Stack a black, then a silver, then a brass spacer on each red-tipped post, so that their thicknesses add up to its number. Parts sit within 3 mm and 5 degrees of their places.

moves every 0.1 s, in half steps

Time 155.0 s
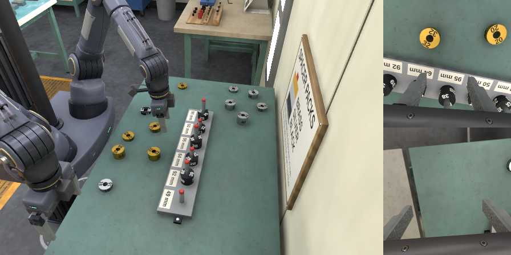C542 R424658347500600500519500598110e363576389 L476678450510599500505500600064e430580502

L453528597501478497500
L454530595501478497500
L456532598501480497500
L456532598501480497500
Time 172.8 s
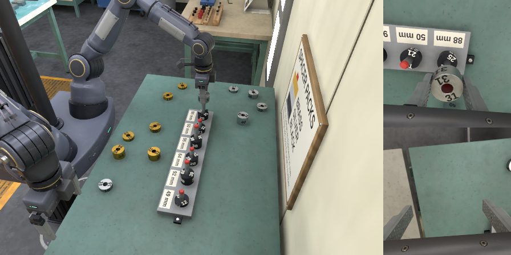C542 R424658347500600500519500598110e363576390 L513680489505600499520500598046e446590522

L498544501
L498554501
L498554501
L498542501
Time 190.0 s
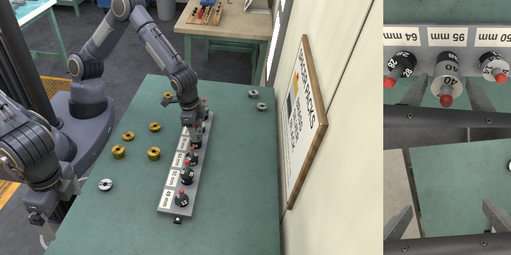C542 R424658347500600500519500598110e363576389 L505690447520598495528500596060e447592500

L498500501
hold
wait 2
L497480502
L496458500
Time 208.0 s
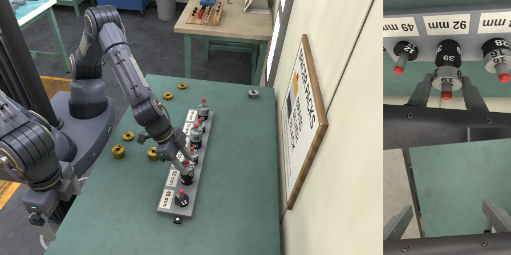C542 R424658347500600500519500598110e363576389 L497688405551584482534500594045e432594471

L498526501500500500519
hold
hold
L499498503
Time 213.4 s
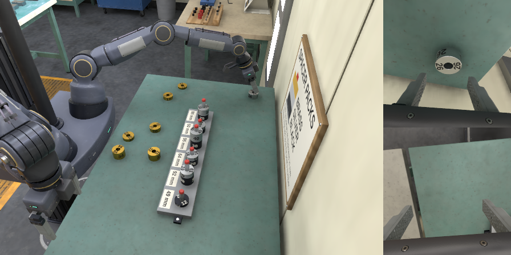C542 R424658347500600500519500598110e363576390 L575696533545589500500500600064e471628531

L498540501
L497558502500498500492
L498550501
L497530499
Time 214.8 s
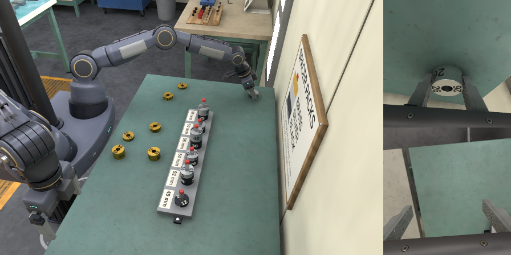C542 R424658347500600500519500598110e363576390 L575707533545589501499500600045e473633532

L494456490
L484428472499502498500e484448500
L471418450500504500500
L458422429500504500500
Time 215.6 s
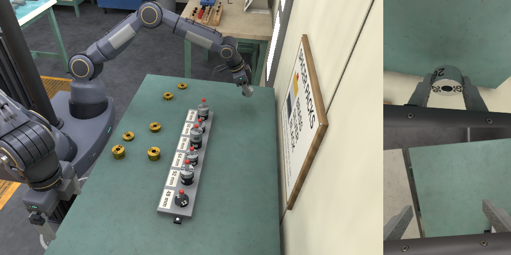C542 R424658347500600500519500598110e363576390 L561685507546589498505500600045e462608525

L443480399498508501500
L443482399498508501500
L444482401500508500500
L441482400500508500500
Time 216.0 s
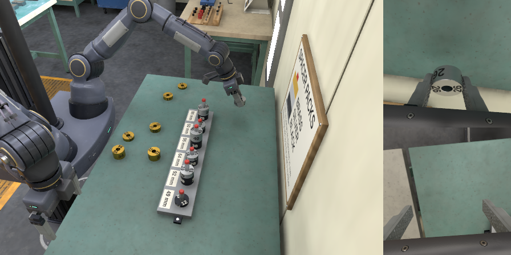C542 R424658347500600500519500598110e363576390 L549682486545589495510500599045e456599517

L443482403500508500500
L444482401500508500500
L444484401500508500500
L443482399500510500500
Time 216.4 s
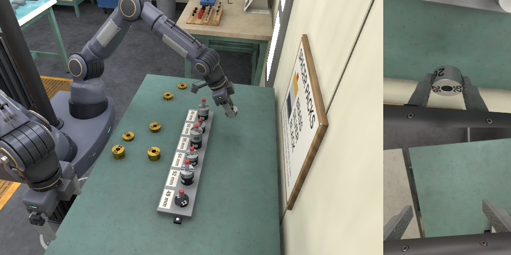C542 R424658347500600500519500598110e363576390 L538679465545589493516500599045e451594508

L442482402500510500500e482488462
L444482405500508500500
L443484403498508501500
L441484400498510501500
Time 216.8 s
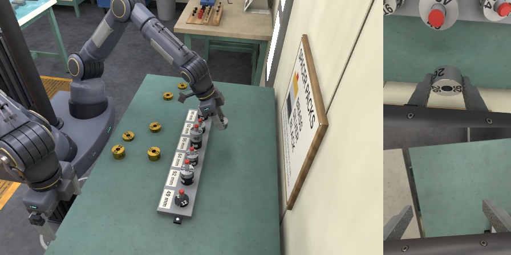C542 R424658347500600500519500598110e363576389 L526676445544589490522500597045e447592499

L442484402500508500500
L442482402499508498500
L445482402499508498500
L443482403500508500500
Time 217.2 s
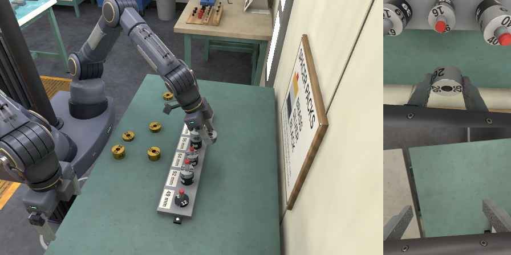C542 R424658347500600500519500598110e363576389 L515673424544589487528500596045e442592488

L442482402500508500500
L442484402500508500500
L442488402497508499500
L443496403497508499500
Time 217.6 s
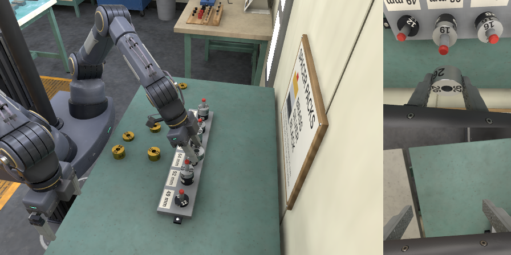C542 R424658346500600500519500598110e363576389 L503671403543589485533500594045e438594477

L445504407500506500500
L449524414500506500500
L456544426
L474554455
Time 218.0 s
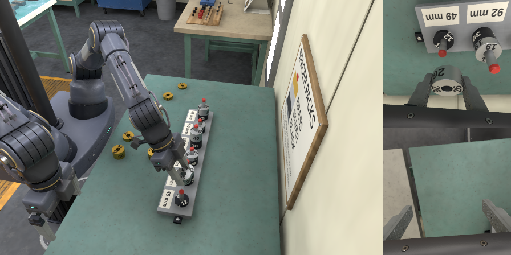C542 R424658346500600500519500598110e363576389 L494678386542589484536500593045e435602464

L485550479499502498500
L496530498
hold
hold
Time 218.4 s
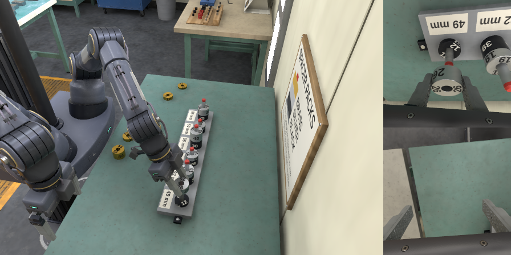C542 R424658347500600500519500598110e363576390 L493684384542589483537500593045e435605460

L498496504
L498498504
L498506504
L499514503
L499520503
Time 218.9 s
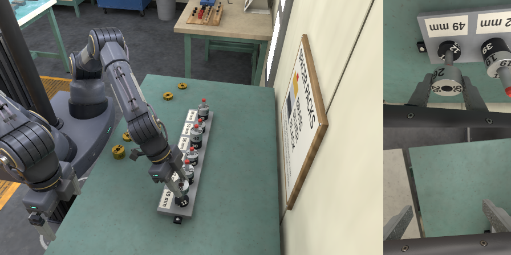C542 R424658347500600500519500598110e363576390 L493686384543589483537500593045e435605460

L498520504
L498524504
L498530501
L498538501
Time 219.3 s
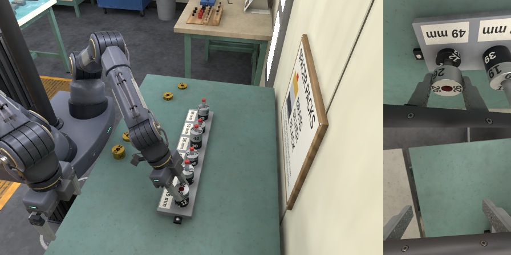C542 R424658347500600500519500598110e363576389 L493693385542589483537500593045e435608459

L498540501
L498528501e510518494
L498516501500500500519e511512498
L498504501e504506500
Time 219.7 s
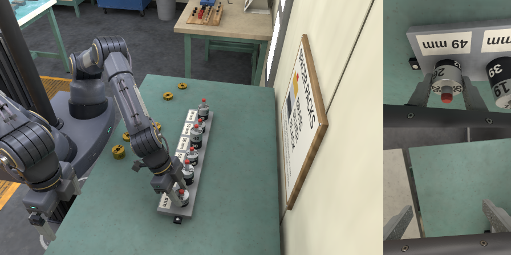C542 R424658347500600500519500598110e363576390 L493699385542589484537500593045e437611457

Le501502497
L498498501
hold
hold
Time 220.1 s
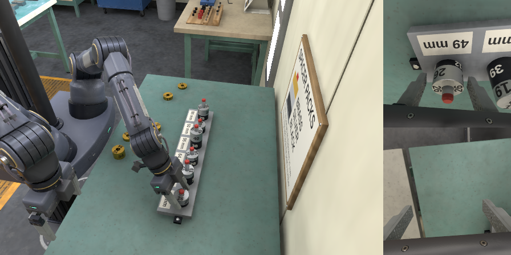C542 R424658347500600500519500598110e363576389 L493699384542589483537500593064e437611457

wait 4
L499498505
hold
hold
hold
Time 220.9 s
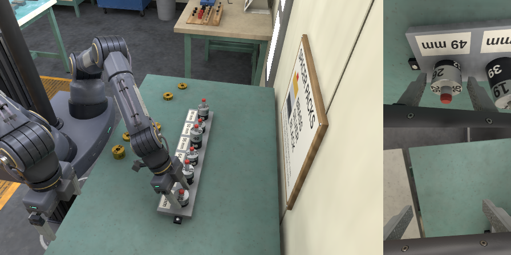C542 R424658347500600500519500598110e363576389 L493699385542589483537500593064e437610457

L499476503
L498452504
L494418510499500503500
L488404519
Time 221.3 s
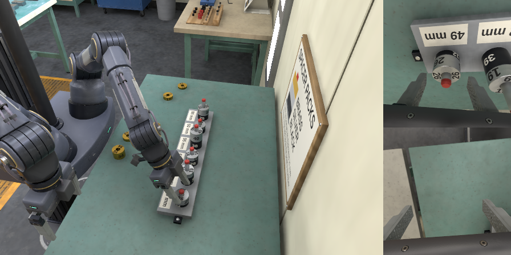C542 R424658346500600500519500598110e363576389 L493690385542589483537500593064e436606460

L481402534501500506500
L472424551506500510500
L464458572507498517500
L454500587508498521500
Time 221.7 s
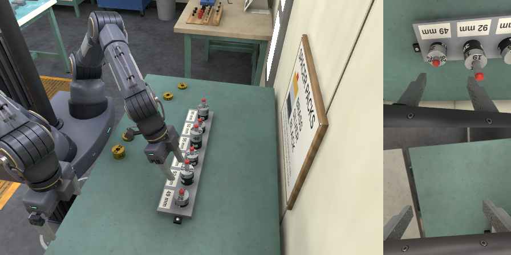C542 R424658347500600500519500598110e363576389 L487674395536592486537500593064e434595471

L448528598510498524500
L447544603512498528500
L445552600512498528500
L446556597511498526500
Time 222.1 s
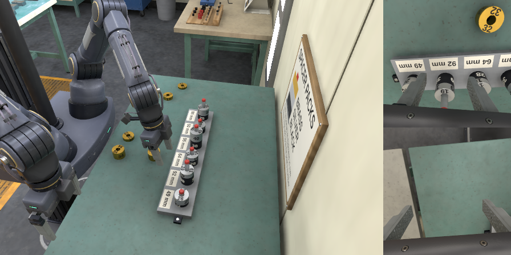C542 R424658347500600500519500598110e363576389 L477682415518598493535500593064e436590483

L447558596510498524500
L451558594509498523500
L459548580507500519500
L468536560505500513500
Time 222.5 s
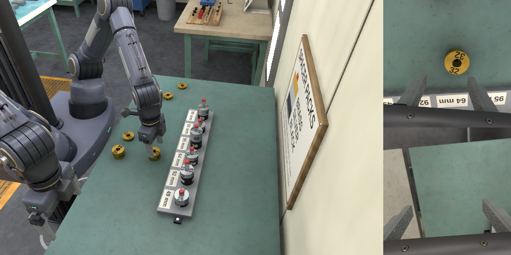C542 R424658347500600500519500598110e363576389 L467694433503600499535500594064e439588491

L482520532
hold
hold
hold
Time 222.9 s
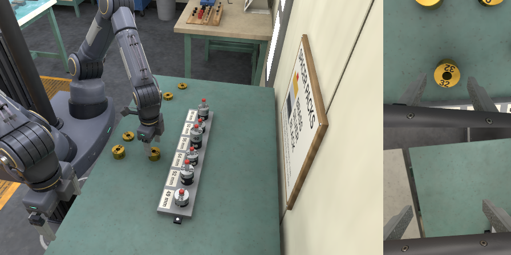C542 R424658346500600500519500598110e363576389 L465697437501600500535500594064e439588492

L499524503
L499548503498500501492
L499552503
L499536503500500500500
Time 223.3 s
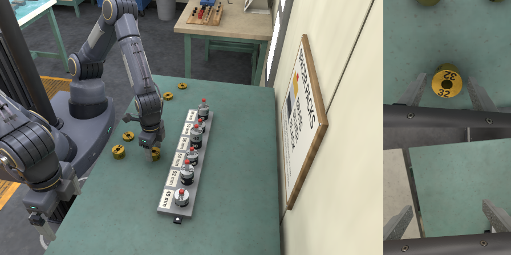C542 R424658347500600500519500598110e363576389 L465705437500600500535500594062e442591489

L499518503
L498506501
hold
L498498501500500500469
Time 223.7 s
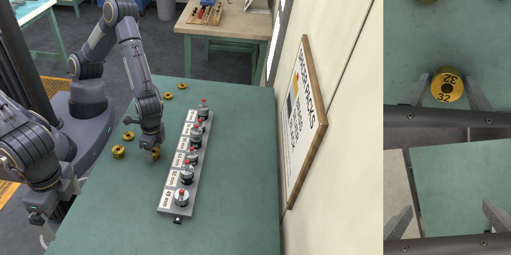C542 R424658347500600500519500598110e363576389 L465707437500600500535500594049e443592488

hold
hold
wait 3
L500480504
L502460508
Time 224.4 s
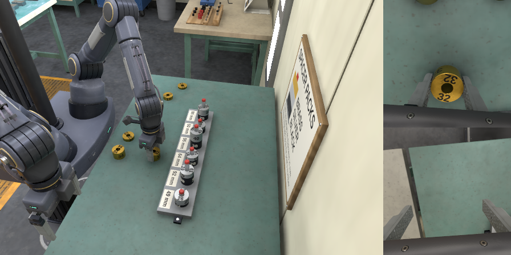C542 R424658347500600500519500598110e363576389 L465706437500600500535500594045e443592488

L516434519500498500500
L527418535
L543420549500496500500
L552430560499494498500
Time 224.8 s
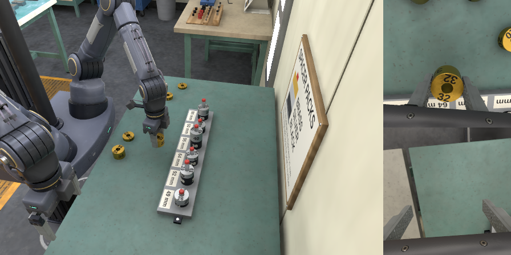C542 R424658347500600500519500598110e363576389 L471691443500600500533500594045e439586498

L558444568500494500500
L564450574500494500500
L565460575500494500500
L566464577500492500500
